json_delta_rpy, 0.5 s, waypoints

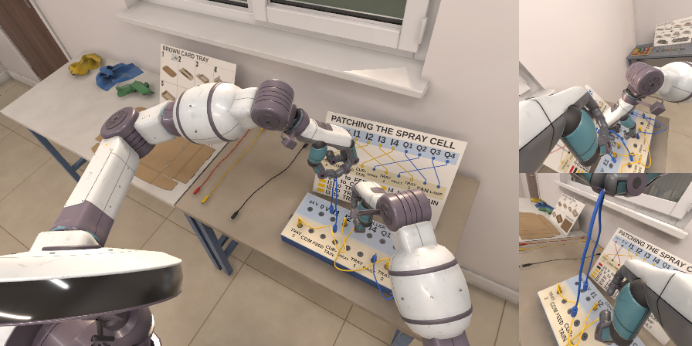R 686 -141 188, -13 21 -97, 87 50 -1, 19, tips 24 31 133, 25 86 135, 9 54 93. L 661 -85 373, -16 -18 -97, -75 67 0, 0, tips 24 -50 134, 28 -65 136, 9 -54 85. Base. Camera 165 -299 1084, 46 43 -78, 54 -83 -14

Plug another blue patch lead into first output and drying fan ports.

{"right": {"position": {"x": 11.3, "y": 45.5, "z": 4.8}, "rotation": {"roll": 0.0, "pitch": 0.0, "yaw": -0.5}, "thumb": {"thumb_x": 0.0, "thumb_y": -0.1, "thumb_z": 0.0}, "index": {"index_x": 0.0, "index_y": 0.3, "index_z": 0.0}, "middle": {"middle_x": 0.0, "middle_y": 0.0, "middle_z": 0.1}}, "left": {"position": {"x": 0.0, "y": 0.1, "z": 0.1}, "rotation": {"roll": 0.1, "pitch": 0.0, "yaw": -0.1}, "thumb": {"thumb_x": -0.1, "thumb_y": -4.6, "thumb_z": -2.6}, "index": {"index_x": 1.2, "index_y": 4.9, "index_z": -2.8}, "middle": {"middle_x": 0.0, "middle_y": 0.0, "middle_z": -0.3}}, "base": {"forward": 0.1, "left": 0.0, "turn_left": 0.0}}
